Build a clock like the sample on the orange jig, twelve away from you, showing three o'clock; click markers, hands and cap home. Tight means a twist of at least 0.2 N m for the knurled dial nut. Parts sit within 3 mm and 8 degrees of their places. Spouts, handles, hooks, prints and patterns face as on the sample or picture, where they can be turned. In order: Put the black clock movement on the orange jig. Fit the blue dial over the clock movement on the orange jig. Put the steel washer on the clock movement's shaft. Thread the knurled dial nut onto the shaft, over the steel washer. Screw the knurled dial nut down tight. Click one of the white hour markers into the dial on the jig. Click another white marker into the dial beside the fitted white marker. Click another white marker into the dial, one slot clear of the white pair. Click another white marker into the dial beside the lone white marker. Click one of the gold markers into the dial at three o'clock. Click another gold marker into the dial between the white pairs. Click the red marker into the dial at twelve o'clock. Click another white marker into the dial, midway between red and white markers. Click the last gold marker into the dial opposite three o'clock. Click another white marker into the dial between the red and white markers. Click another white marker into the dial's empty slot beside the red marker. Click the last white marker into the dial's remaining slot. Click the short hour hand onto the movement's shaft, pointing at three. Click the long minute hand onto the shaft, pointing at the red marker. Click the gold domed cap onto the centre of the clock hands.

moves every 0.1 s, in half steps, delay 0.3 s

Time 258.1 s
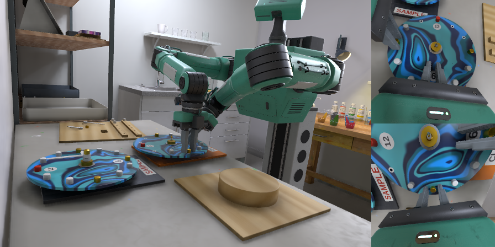C511 R504563452500600500577500564025e474487538 L501562482440573466451499587012e547492414

R500490500
hold
hold
R500500502500500500482
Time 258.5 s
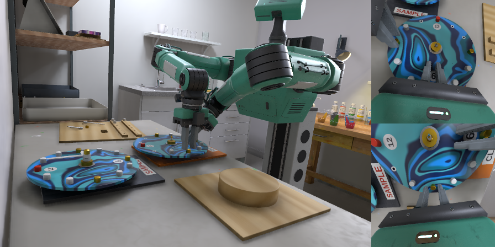C511 R504560452500600500577500564025e474486538 L501562482440573466451499587012e547492414

hold
hold
hold
R500500500
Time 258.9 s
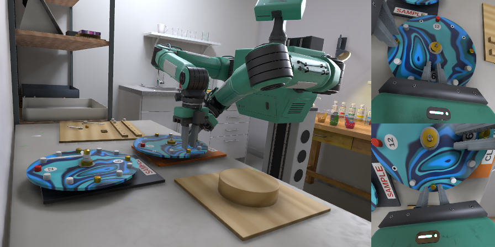C511 R504559452500600500577500564018e474486538 L501562482440573466451499587012e547492414

R500508500
R500516500
R500522502
R500526502
R500534502
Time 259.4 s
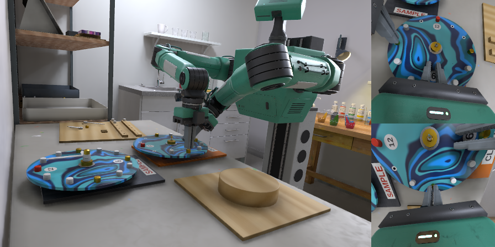C511 R504559452500600500577500564003e474486538 L501562482440573466451499587012e547492414

R500540502
hold
hold
hold
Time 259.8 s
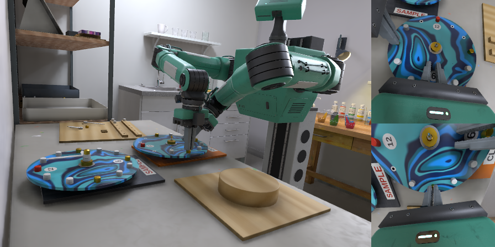C511 R504561452500600499577501564003e474487538 L501562482440572466451500587012e547492414

R500526502
R500512502
R500488502
R500462504502500500526
R492442512500496500500
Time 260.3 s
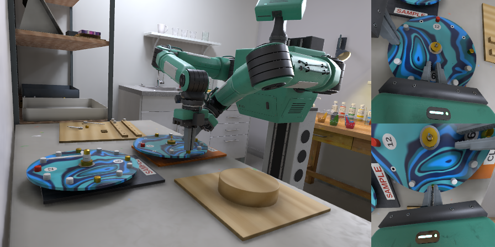C511 R504561452500600499577500564003e474487538 L501562482440572466451500587012e547492414

R481442529500490500500
R458464556500482500500e472474557
R441484576500476500500e463484579
R431496589500472500500
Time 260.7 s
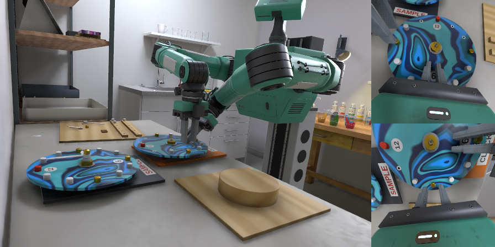C511 R503555453500600500576500564029e473483539 L501562482440573466451499587012e547492414

R431498591500470500500
R431500591500470500500
R431500591500470500500
R431500589502470500500
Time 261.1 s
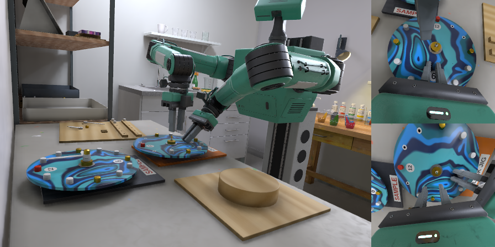C511 R490550469500600500563500578030e466479555 L501562482440573466451499587012e547492414

R429500589502470500500e488500593
R431500589500472500500
R431500591500472500500
R433500589502470500500
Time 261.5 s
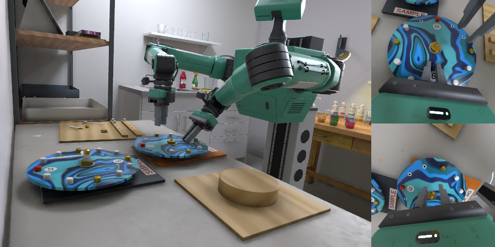C511 R476549488500600500544500590030e460480576 L501562482440573466451500587012e547492414

R431500589502470500500
R431500587500470500500e509504584
R431500589500470500500
R431498589500470500500
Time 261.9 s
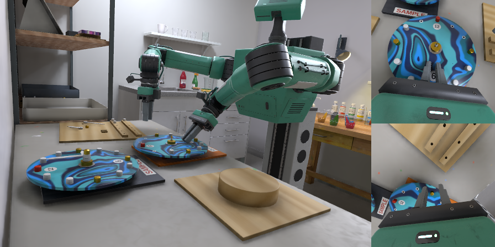C511 R461550507500600500524500597030e459481597 L501562482440573466451500587012e547492414

R433500587500470500500
R429500589500470500500
R431500589502470502500e520504561
R431500587502470502500e520502553
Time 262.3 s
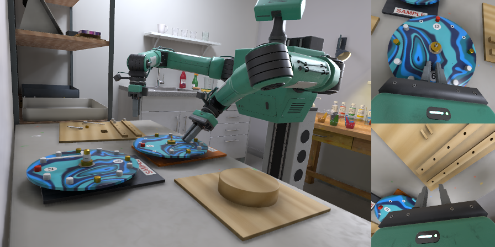C511 R446549525500600499503501600030e462482615 L501562482440573466451500587012e547492414

R431498587500470502500e520504549
R431500589500472500500e520508545
R433502587500472500500e517506537
R441514572500474500500
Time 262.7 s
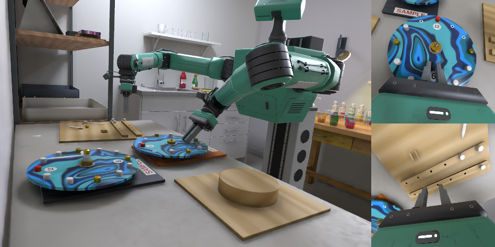C511 R431550544500600500481500598030e466484628 L501562482440573466451500587012e547492414

R452528558500478502500
R471544537502486502500
R487552519
R496544504
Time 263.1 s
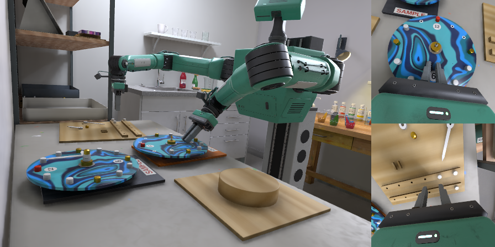C511 R418552561501600499463501593030e470485637 L501562482440573466451500587012e547492414

R500528500
R502514500
hold
hold
